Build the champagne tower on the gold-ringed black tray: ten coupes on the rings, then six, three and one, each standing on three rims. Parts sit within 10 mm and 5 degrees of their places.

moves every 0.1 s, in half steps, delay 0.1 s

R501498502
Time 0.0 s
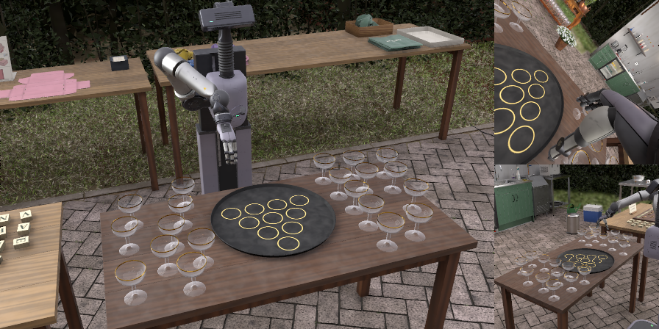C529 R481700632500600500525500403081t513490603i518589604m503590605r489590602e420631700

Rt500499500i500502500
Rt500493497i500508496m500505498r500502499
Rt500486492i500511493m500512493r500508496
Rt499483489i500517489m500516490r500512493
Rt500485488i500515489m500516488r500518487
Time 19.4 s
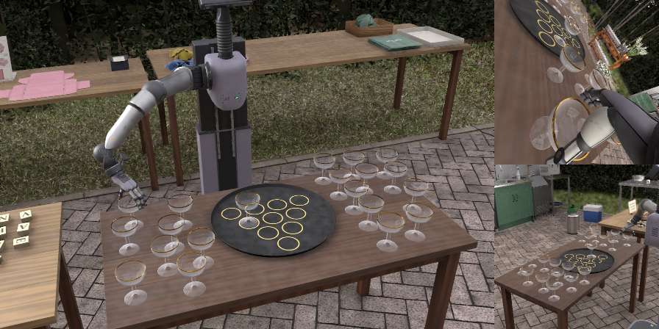C529 R390739619500600500583500444081t513479598i518600598m503600599r489601596e409656678

hold
hold
Rt500508504i500493505m501493505r500490505
Rt500513506i500489507m501489507r500487506
Ri500488507m500489506r500487505
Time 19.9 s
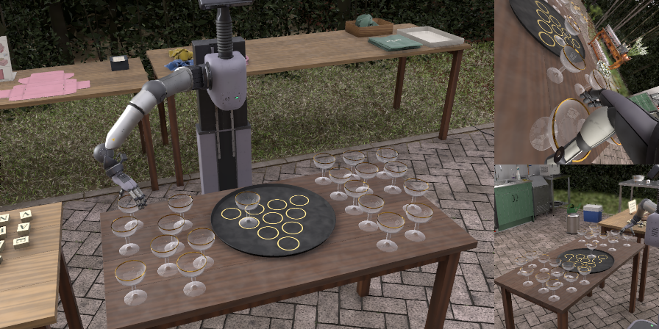C529 R390739619500600500583500444081t513484601i518595601m504595602r489594600e410656678

Rt500505503i500485504m500488503r500489502
Rt500493496i500488502m500488501r500488501
Ri500502499m500488500r500487500
Rm500488500r500487500
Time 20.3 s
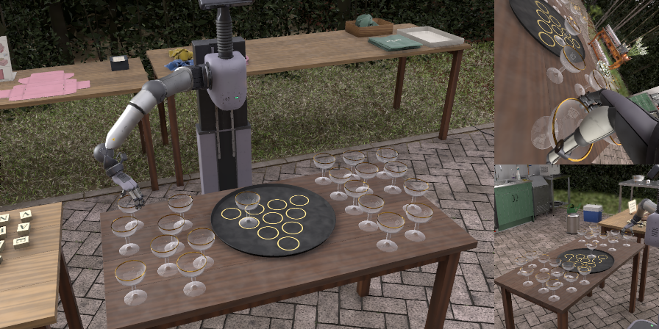C529 R390738619500600500583500444081t513481599i518583605m503581605r489580602e410656678

Rt500513506i500496501m500501500r501500500
Rt499529509i499485502m500502500r500501500
Rt499540509i499478502m500499500r500502500
Rt499536505i499483501m500492500r500495500
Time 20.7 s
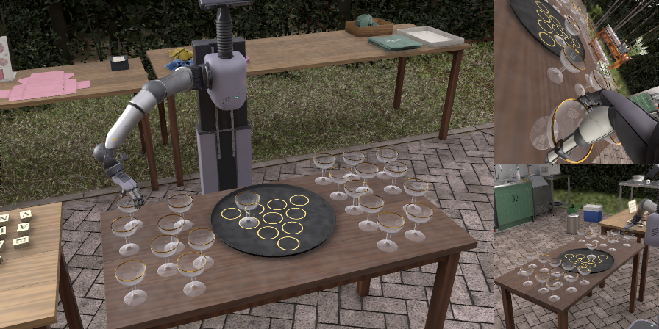C529 R390738619500600500583500444081t513487602i518581605m503582605r489581602e410656678

Rm500490500
Ri500484501r501493501
Rt499533504
Rt498532504
hold
R503496500
R503476500
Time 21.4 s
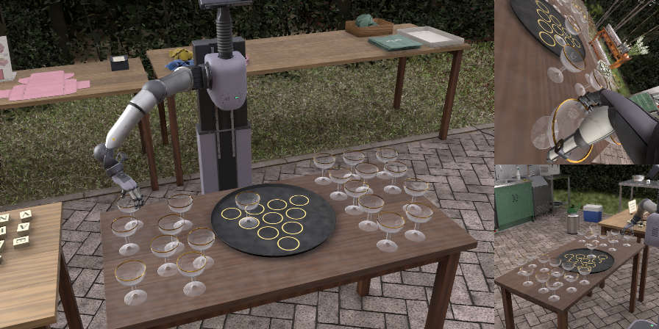C529 R390738619499600500583501444081t513488603i518580605m503581605r489581602e410656678

R501448502
R501410502
R501382504
R502366503
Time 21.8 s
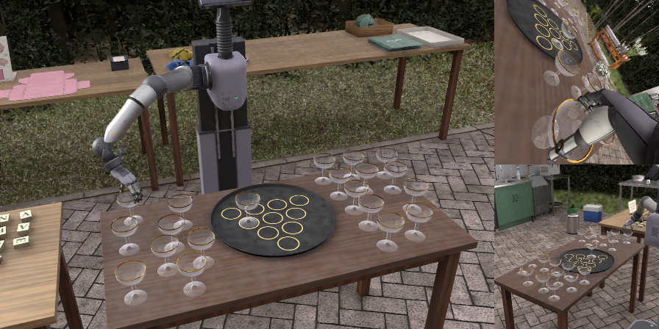C529 R390730619500600500583500444080t513488603i518580605m503582605r489581602e411651678

R505368504
R516388505500496500500e517432519
R534416509500492500500e523442517
R565446516500484500500t498531504r501494500e538446514
